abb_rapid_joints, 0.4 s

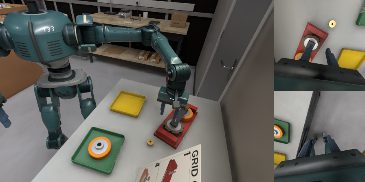R joints 115 26 -112 98 -69 77 -114, 453 -88 206, 0 -1 -100, 0 -100 1, 51. L joints 104 69 -113 73 -83 82 -34, 472 521 137, -1 1 -100, -60 -80 0, 44. Torso joints 435. Base. Camera 837 263 583, -76 22 -61, 25 97 4
T_ROB_R: MoveAbsJ [115.1,25.6,-112.3,98.0,-69.0,77.2,-114.5], vmax, fine, tool0;
T_ROB_R: g_MoveTo 50.5;
T_ROB_L: MoveAbsJ [104.1,69.3,-112.9,73.4,-82.9,82.5,-34.4], vmax, fine, tool0;
T_ROB_L: g_MoveTo 44.3;
Set_torso [434.9];
Set_base [0.0,0.0,0.0];

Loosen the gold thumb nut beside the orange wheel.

T_ROB_L: MoveAbsJ [102.4,75.3,-109.9,67.5,-84.5,84.2,-91.2], vmax, fine, tool0;
Set_base [0.0,-0.1,0.0];
